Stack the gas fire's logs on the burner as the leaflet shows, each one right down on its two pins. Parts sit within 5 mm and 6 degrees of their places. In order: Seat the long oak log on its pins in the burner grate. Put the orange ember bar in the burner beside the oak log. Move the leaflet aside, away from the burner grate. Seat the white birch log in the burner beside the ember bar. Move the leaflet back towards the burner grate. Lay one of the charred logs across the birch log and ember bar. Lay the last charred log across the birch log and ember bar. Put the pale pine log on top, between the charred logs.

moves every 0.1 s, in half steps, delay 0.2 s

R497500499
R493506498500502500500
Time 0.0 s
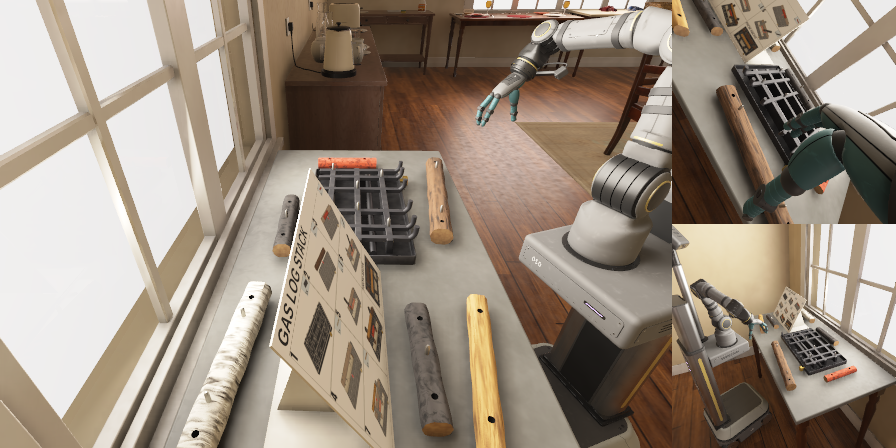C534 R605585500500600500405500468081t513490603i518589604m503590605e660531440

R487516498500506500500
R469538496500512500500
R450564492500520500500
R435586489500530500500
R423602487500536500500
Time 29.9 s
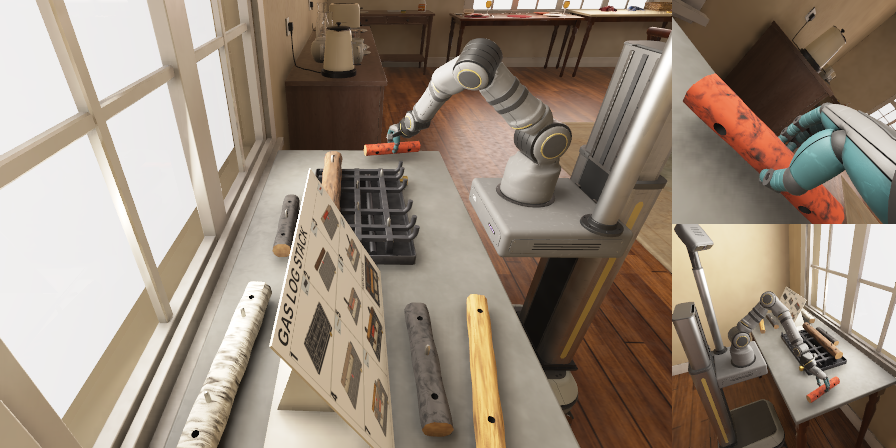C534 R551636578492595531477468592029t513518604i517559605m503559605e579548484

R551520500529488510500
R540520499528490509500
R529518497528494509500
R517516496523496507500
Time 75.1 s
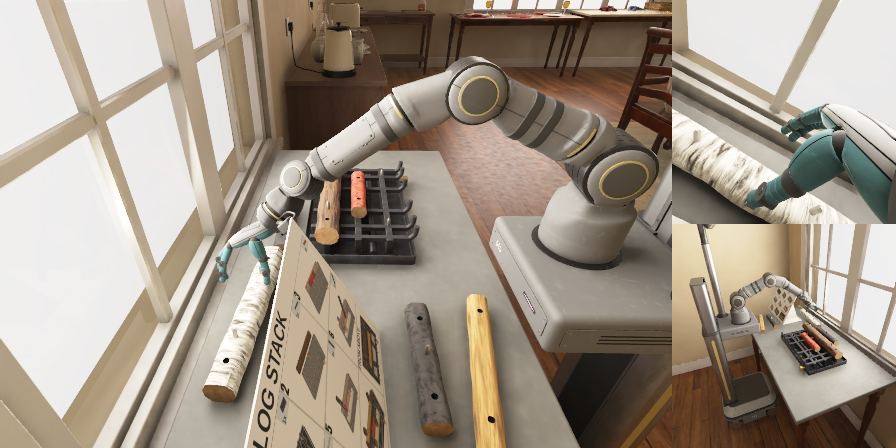C534 R456625389496594466401500511071t513498605i518581606m503581605e552541403

R501568498t500504500
R500548500t500501500i500500499
R500526500t500503500i500498500m500498500
Rt500511500i500493500m500496499
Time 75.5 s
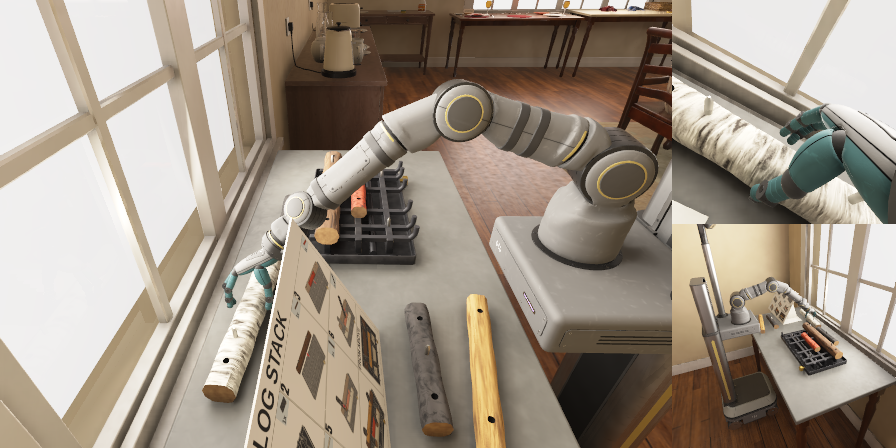C534 R457639387496594466401500511062t513503605i518577606m503576605e549550406

Rt499500500i500499500m500500499
Rm500501500
Rt500495500
R500500500t500497500
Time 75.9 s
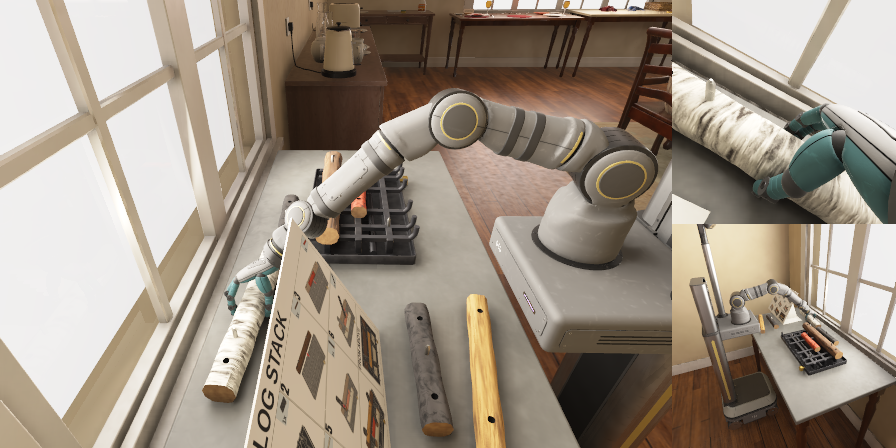C534 R457643387496594466401500511054t513507605i518573605m503573605e548552407

Rt500503499i500495500m500495500
Rt500503499
Rt500503500i500495500m500495500
Rt500505500i500495500m500495500
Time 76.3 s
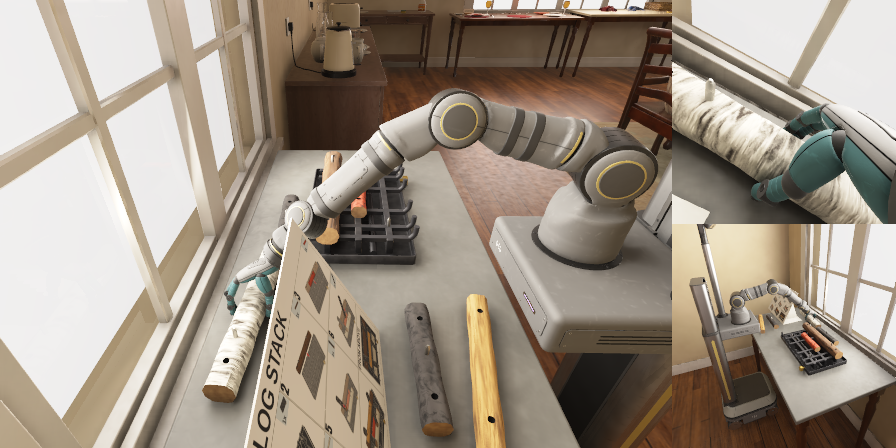C534 R457643387496594466401500511056t513505605i518573605m503573605e548552407

Rt500506500i500499500m500500501
Rt500505500i500497500m500499500
Rt501512499i500492499m500496499
Rt501519498i500487499m500492498
R501494502t501521498i500486499
R501484502t501522497i499485498m500491498
R499464502m500491499
R496438507
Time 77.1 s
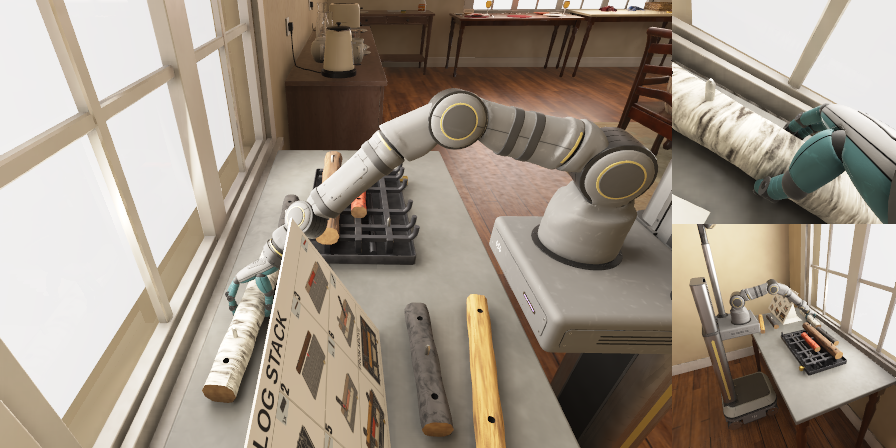C534 R457643387496594466401500511049t513508604i518569605m503570605e548552407

R492414523t502522497
R490394548
R490392577500498500500
R493400603
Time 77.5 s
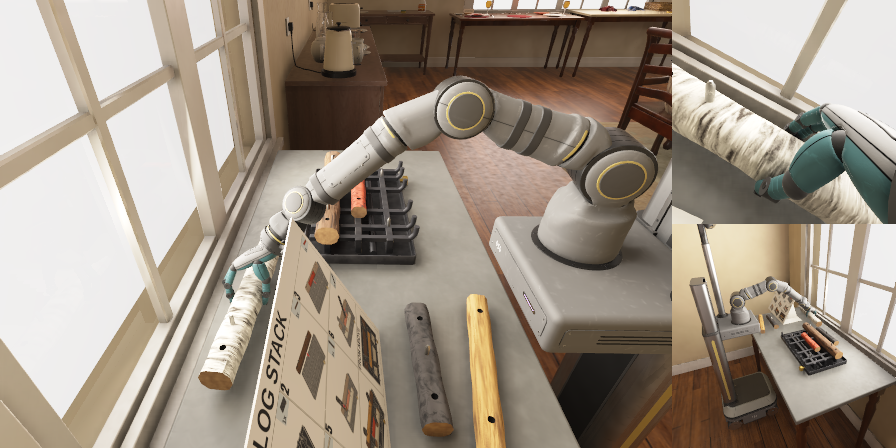C534 R456633389496594466401500511049t512508605i517569605m503569605e549548406

R497414621
R504426631
R509432634500498500500
R517438634
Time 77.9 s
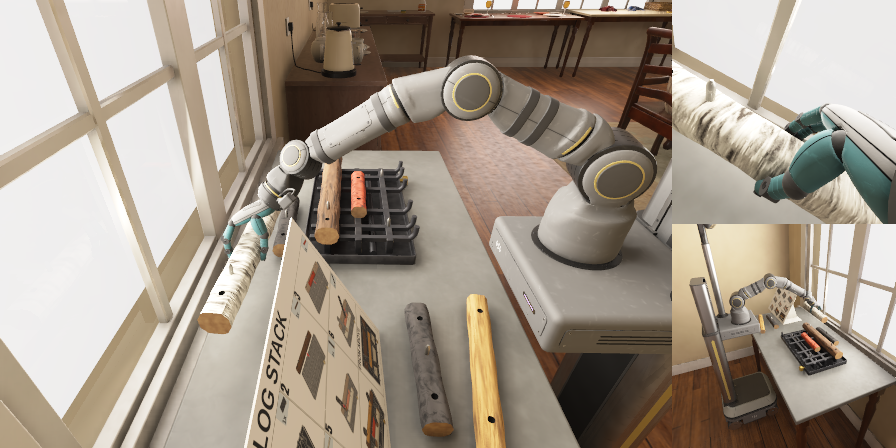C534 R455618405496594465400500510049t512508605i517569605m503569605e553541410

R528442635500496500500
R538446635
R550452632
R561456627502498499500
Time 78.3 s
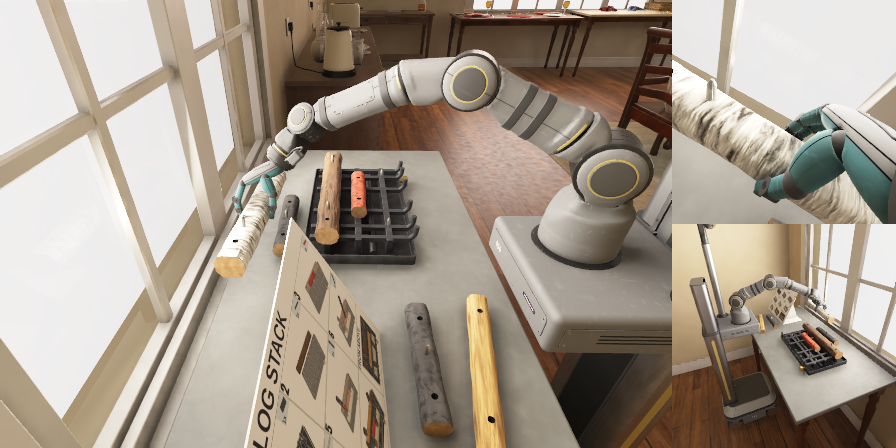C534 R458608427497594465400500508049t512508605i517569605m503569606e556541418

R572462622
R585468616502496499500e541480543
R596476611e546476539
R605482604e550472538
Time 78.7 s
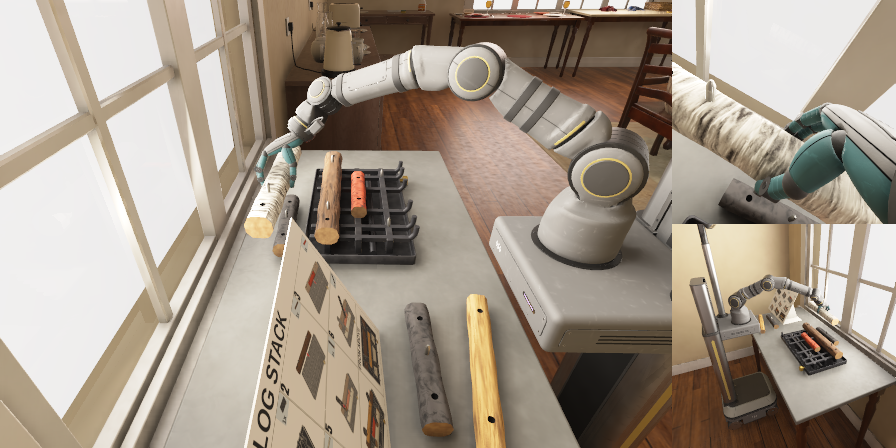C534 R470601450497594466400500507049t512508605i517569605m503569605e563538429

R612486594500498500500
R618490586
R625496578499496498500
R627502573
